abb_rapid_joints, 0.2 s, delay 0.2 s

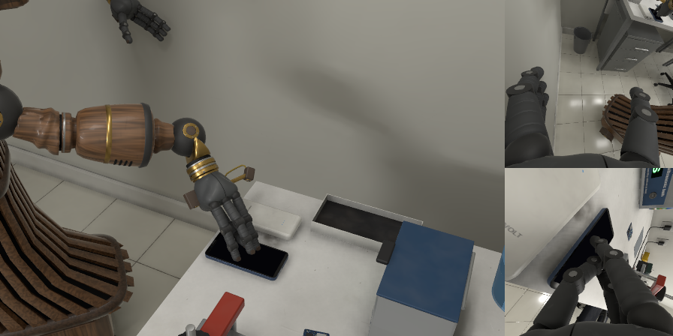R joints -8 15 84 144 67 -91, 428 -514 17, 23 -72 -65, 19 -62 76, 0, tips 0 24 136, 23 11 156, 0 32 156, -23 11 156. L joints -24 46 95 105 -52 15, 405 330 113, 41 -71 -57, -78 -60 20, 126, tips 0 76 145, 23 -74 147, 0 -74 147, -23 -74 147. Torso joints 865. Camera 223 -1191 727, 26 76 -60, 95 -33 0
T_ROB_R: MoveAbsJ [-8.1,14.8,84.0,143.7,66.8,-91.4], vmax, fine, tool0;
T_ROB_R: g_MoveTo 0.0;
T_ROB_R: Set_thumb [0.0,24.2,136.4];
T_ROB_R: Set_index [23.0,11.0,155.9];
T_ROB_R: Set_middle [0.0,31.5,156.0];
T_ROB_R: Set_ring [-23.0,11.1,155.9];
T_ROB_L: MoveAbsJ [-23.8,45.9,94.9,105.3,-51.5,14.7], vmax, fine, tool0;
T_ROB_L: g_MoveTo 126.1;
T_ROB_L: Set_thumb [0.0,75.8,144.9];
T_ROB_L: Set_index [23.0,-74.1,146.5];
T_ROB_L: Set_middle [0.0,-74.1,146.5];
T_ROB_L: Set_ring [-23.0,-74.1,146.5];
Set_torso [864.8];

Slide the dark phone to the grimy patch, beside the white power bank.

T_ROB_R: MoveAbsJ [-8.4,16.8,89.7,148.4,70.1,-91.4], vmax, fine, tool0;
T_ROB_R: Set_thumb [0.0,31.6,129.4];
T_ROB_R: Set_index [23.0,-1.5,151.9];
T_ROB_R: Set_middle [0.0,19.0,154.4];
T_ROB_R: Set_ring [-23.0,0.2,152.8];
T_ROB_L: MoveAbsJ [-24.2,46.2,95.1,105.7,-51.2,14.5], vmax, fine, tool0;
